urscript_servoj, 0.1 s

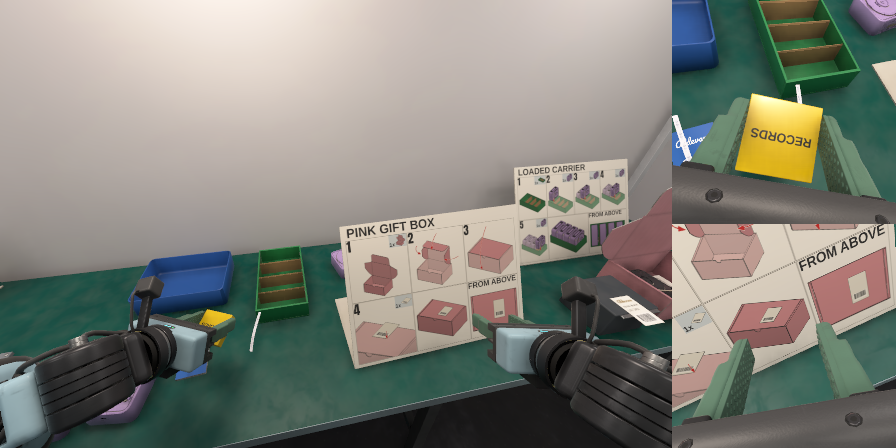R joints 72 55 -54 137 21 -80 -116, 517 -216 187, 82 9 -57, 10 -99 -1, 50. L joints 46 64 -35 141 19 -69 -122, 481 275 149, 80 -9 -59, -11 -99 0, 54. Torso joints 403. Base. Camera 203 12 568, 83 11 -55, 13 -99 0
servoj([1.2533, 0.9554, -0.9489, 2.3914, 0.3677, -1.3906, -2.0263]) # right
rq_move(140) # right
servoj([0.8006, 1.1158, -0.6095, 2.4543, 0.3378, -1.2031, -2.1270]) # left
rq_move(131) # left
set_torso([0.403])
set_base([0.000, 0.000, 0.0000])

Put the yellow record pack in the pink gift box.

rq_move(140) # left
set_base([0.000, -0.012, 0.0051])
